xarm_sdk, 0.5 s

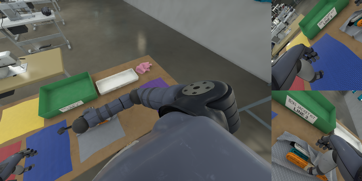R 453 69 63, 0 0 -100, 95 -30 0, 76, tips 15 2 125, 21 92 125, 4 93 125, -13 92 121, -27 94 107. L 423 392 103, 5 -2 -100, -94 34 -5, 36, tips 15 -21 124, 21 -72 125, 4 -72 125, -12 -73 121, -27 -75 109. Base. Head -40 56. Camera 105 -46 700, 43 -36 -83, -64 -77 0
right.set_servo_cartesian([453.2, 68.7, 62.5, 179.9, -0.3, 72.3])
right.set_gripper_position(671)
right.move_thumb(15.4, 1.6, 124.5)
right.move_index(21.4, 92.2, 125.2)
right.move_middle(4.0, 92.7, 125.2)
right.move_ring(-12.5, 91.7, 121.5)
right.move_little(-27.4, 93.9, 107.5)
left.set_servo_cartesian([423.4, 392.2, 103.2, -177.0, -0.1, -110.0])
left.set_gripper_position(318)
left.move_thumb(15.1, -21.1, 123.9)
left.move_index(20.9, -72.2, 125.4)
left.move_middle(4.0, -72.0, 125.3)
left.move_ring(-12.4, -72.8, 121.3)
left.move_little(-27.4, -74.9, 109.1)
base.move(0.0, 0.0, 0.0)
head.move(-39.8, 55.9)

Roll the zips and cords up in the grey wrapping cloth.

right.set_servo_cartesian([468.0, 86.9, 88.8, 180.1, 0.2, 62.2])
right.set_gripper_position(586)
right.move_thumb(15.5, 8.9, 124.5)
right.move_index(20.7, 85.6, 125.2)
right.move_middle(4.0, 89.8, 125.2)
right.move_ring(-12.5, 84.3, 121.5)
right.move_little(-27.8, 86.0, 109.5)
left.set_servo_cartesian([423.5, 392.4, 103.0, -177.0, -0.1, -110.0])
left.move_thumb(15.3, -20.9, 123.9)
left.move_index(20.9, -71.8, 125.3)
left.move_middle(4.0, -72.5, 125.2)
left.move_ring(-12.4, -72.7, 121.3)
left.move_little(-27.3, -74.9, 109.0)
